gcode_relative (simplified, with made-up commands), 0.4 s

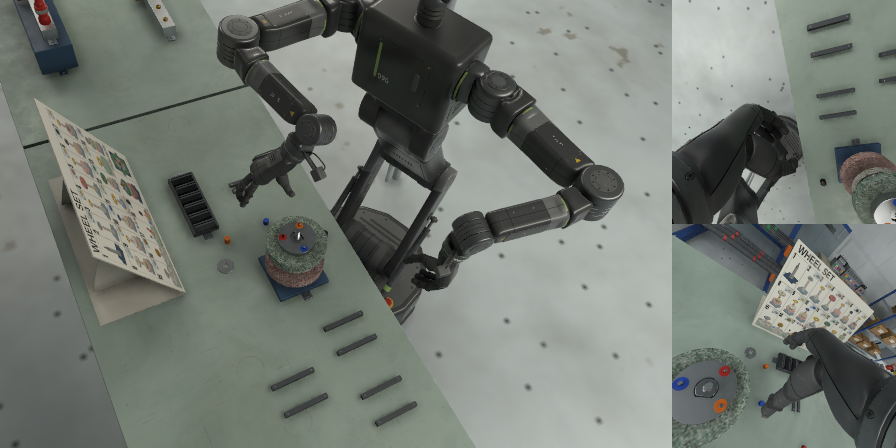R 493 -52 1089, 2 0 -100, 82 -57 1, 96, tips 16 -12 123, 24 106 124, 6 106 126, -10 41 66, -22 39 59. L 392 316 1049, 8 -75 -66, 1 -66 75, 40, tips 15 -19 124, 21 -74 125, 4 -75 125, -12 -75 122, -28 -77 109. Base. Camera 1163 528 2294, -49 -28 -82, -63 77 11

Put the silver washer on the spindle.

T1 G91 G1 X0.7 Y-0.2 Z-0.3
T2 G91 G1 X0.7 Y-0.2 Z-0.2 A0.1 B0.0 C0.0 S40.0
M100 (base) 17.3 -72.2 6.7
